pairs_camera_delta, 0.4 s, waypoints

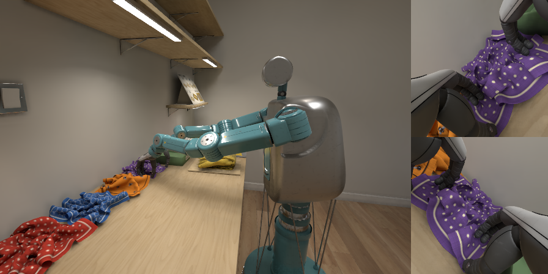R -258 163 1191, -4 97 22, -100 -5 6, 43, tips 15 18 124, 21 76 125, 4 76 125. L -301 194 1053, -4 97 23, 93 12 -36, 47, tips 15 -16 124, 21 -78 125, 4 -77 125. Base. Camera 1220, 1 -98 -22

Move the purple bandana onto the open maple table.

R: position x=+1 y=+4 z=+1 rotation rx=+0.0 ry=+0.0 rz=-0.1 grip=-8 thumb thumb_x=+1 thumb_y=+7 thumb_z=-1 index index_x=+0 index_y=-5 index_z=-1 middle middle_x=+0 middle_y=-2 middle_z=-1 | L: position x=+1 y=+3 z=+0 rotation rx=+0.0 ry=+0.0 rz=-0.1 grip=-7 thumb thumb_x=+1 thumb_y=-7 thumb_z=+0 index index_x=+0 index_y=+4 index_z=+0 middle middle_x=+0 middle_y=+2 middle_z=+0 | base forward=+0 left=+0 turn_left=+0.0
